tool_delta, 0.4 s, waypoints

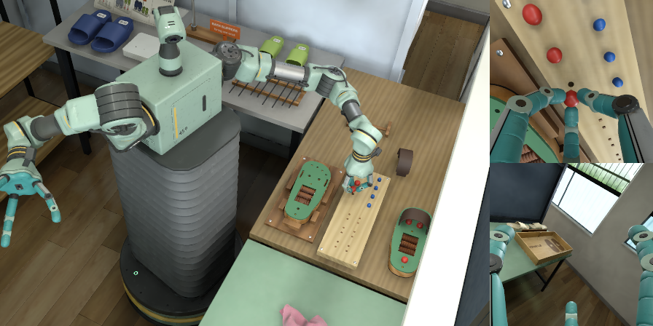R -444 927 648, 18 7 -98, -98 1 -18, 142, tips 0 -82 147, 71 41 147, -71 41 147. L 415 1385 1137, 2 100 -3, 93 -3 -36, 16, tips 0 16 146, 14 -8 146, -13 -8 146. Base. Camera 2268, 3 75 67, 100 -4 0

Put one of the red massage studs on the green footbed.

R500500499500500500500 L385384467480478501485t500496499i496503498m503502499 B500500500
